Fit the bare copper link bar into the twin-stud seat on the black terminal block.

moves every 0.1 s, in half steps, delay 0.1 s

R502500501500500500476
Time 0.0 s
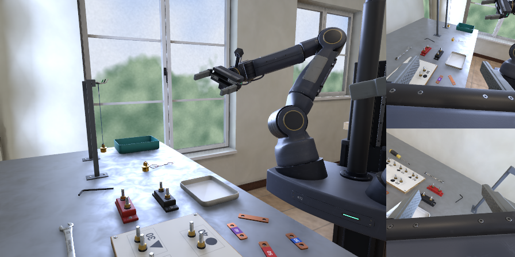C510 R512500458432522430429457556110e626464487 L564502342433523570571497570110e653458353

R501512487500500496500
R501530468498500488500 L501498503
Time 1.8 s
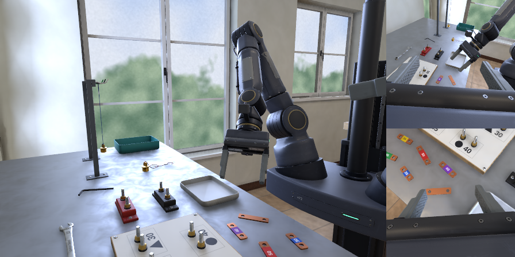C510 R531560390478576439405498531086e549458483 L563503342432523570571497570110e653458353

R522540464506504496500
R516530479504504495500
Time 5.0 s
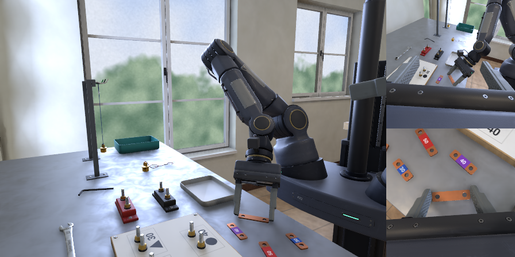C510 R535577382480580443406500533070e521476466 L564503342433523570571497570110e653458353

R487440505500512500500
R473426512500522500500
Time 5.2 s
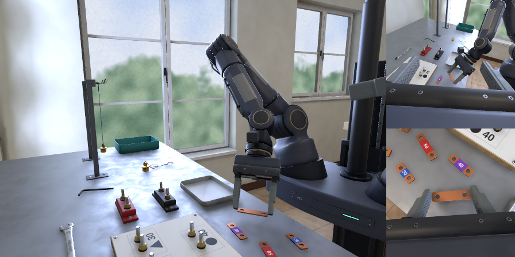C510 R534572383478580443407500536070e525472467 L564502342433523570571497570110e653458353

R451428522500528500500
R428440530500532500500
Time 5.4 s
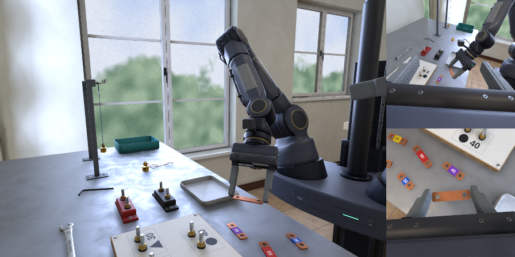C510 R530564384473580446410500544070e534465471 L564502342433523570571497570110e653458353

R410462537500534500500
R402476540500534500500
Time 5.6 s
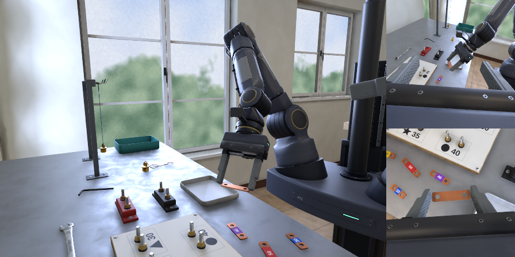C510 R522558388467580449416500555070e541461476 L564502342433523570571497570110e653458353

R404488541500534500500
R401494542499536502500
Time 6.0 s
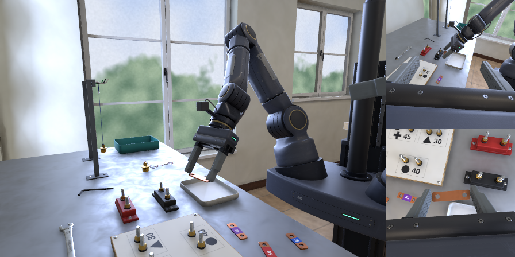C510 R500557396455579459433500574070e543461479 L564502342433523570571497570110e653458353

R413510539500530500500
R427514532499526502500
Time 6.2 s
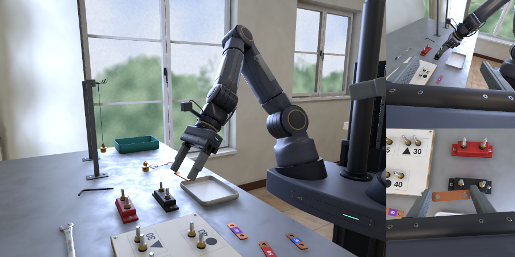C510 R490557401451580465442500581070e540462480 L564502342433523570571497570110e653458353

R446518524501520503500
R464520517500512500500
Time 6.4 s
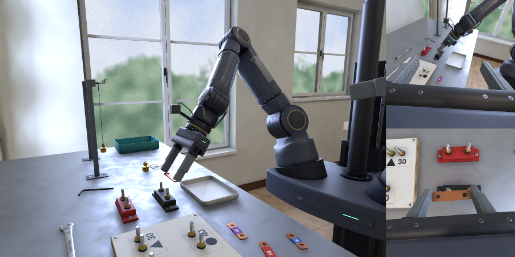C510 R482559404448579469450500586070e537464479 L564502342432523570571497570110e653458353

R483516508500504500500
R494512504
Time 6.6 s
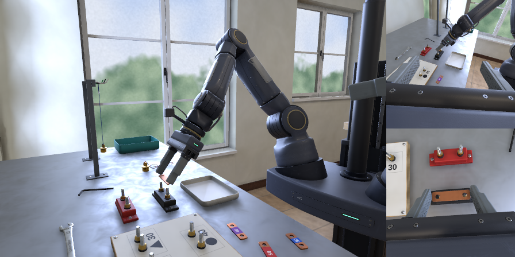C510 R479562405447580471453500588070e535465478 L563503342433523570571497570110e653458353

hold
hold
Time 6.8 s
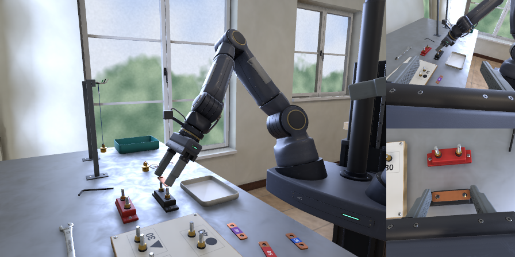C510 R478563405447580471453500588070e534466478 L564502342433523570571497570110e653458353

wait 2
R502500501
hold
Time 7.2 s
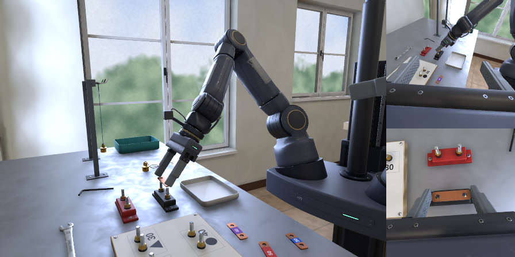C510 R479563405447580471452500588070e534466478 L564502342433523570571497570110e653458353

R500504500
R498506499
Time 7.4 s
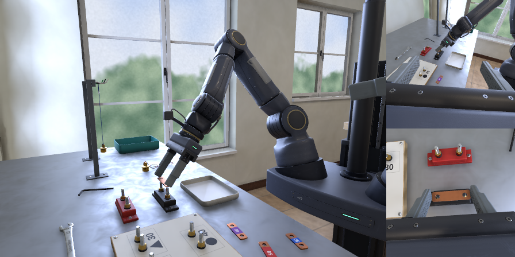C510 R479563405447580471452500588070e534466478 L564502342433523570571497570110e653458353

R500508500
R502508501
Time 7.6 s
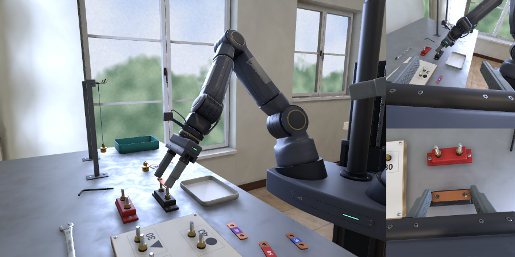C510 R478564405447580471452500588070e533467477 L564502342433523570571497570110e653458353

R502510501
R502510501
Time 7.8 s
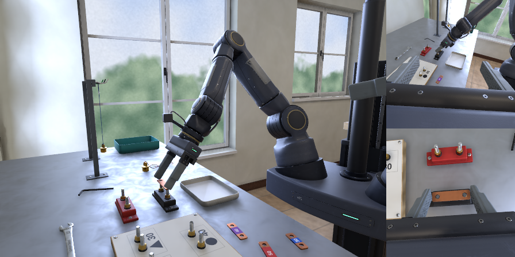C510 R478565405447580471452500588070e532467477 L564502342433523570571497570110e653458353

R502510501
R502510501
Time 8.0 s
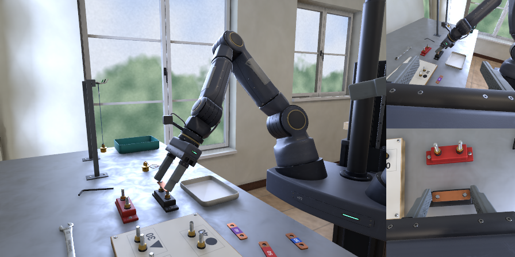C510 R478566405447580471452500588070e531468477 L564502342433523570571497570110e653458353

R502510501
R502510501
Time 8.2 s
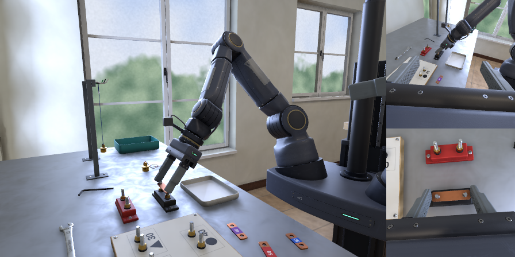C510 R478567405447580471453500588070e531468476 L564502342433523570571497570110e653458353

R502508501
R502506501
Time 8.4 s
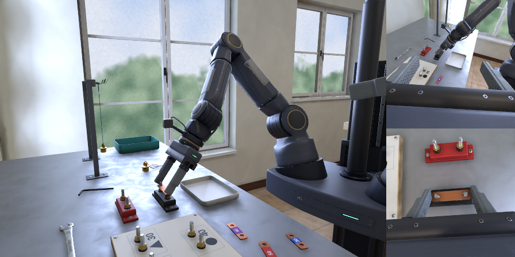C510 R478569405447580471452500588070e530469476 L564502342433523570571497570110e653458353

hold
hold
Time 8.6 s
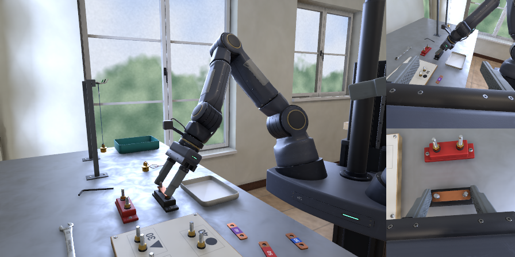C510 R478570405447580471452500588070e529469476 L564502342433523570571497570110e653458353

R502500501500500500513
hold
hold
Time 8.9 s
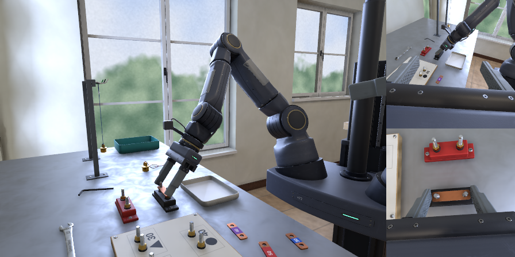C510 R478570405447579471452500588070e529469476 L564502342433523570571497570110e653458353

hold
hold
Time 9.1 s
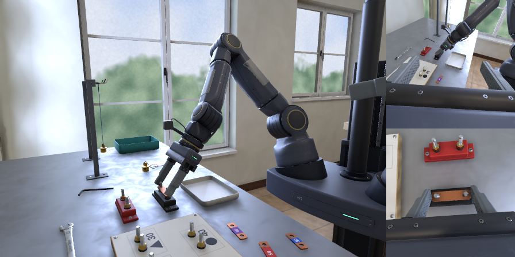C510 R478570405447580471452500588076e529469476 L564502342433523570571497570110e653458353

hold
R501496503
R503480503
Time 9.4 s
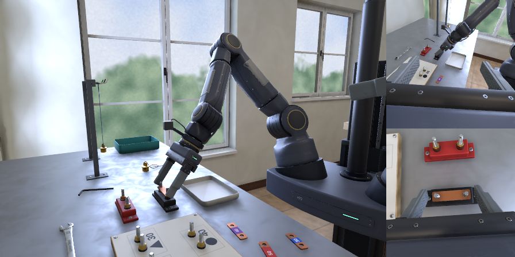C510 R478570405447580471452500588083e529469475 L564503342433523570571497570110e653458353

R507462503500500500528
R518442508
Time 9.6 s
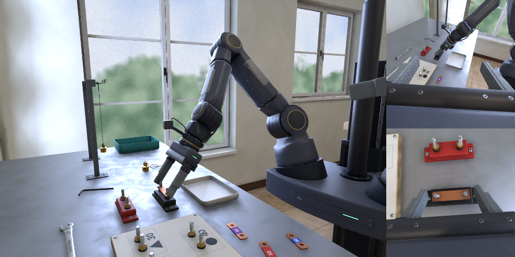C510 R478568405447580471452500588083e530468476 L563503342433523570571497570110e653458353

R528430516
R540424524
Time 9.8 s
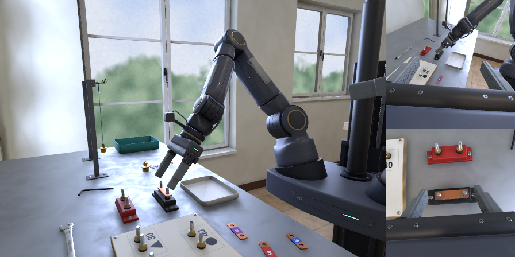C510 R480562406447580471452500588083e535465478 L563502342433523570571497570110e653458353

R547428527
R541448522
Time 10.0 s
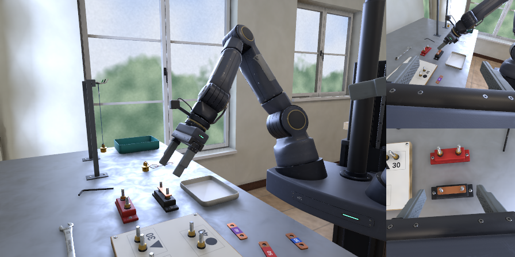C510 R484554408446579471452500588098e544461482 L564502342433523570571497570110e653458353

R528468516
R514486508
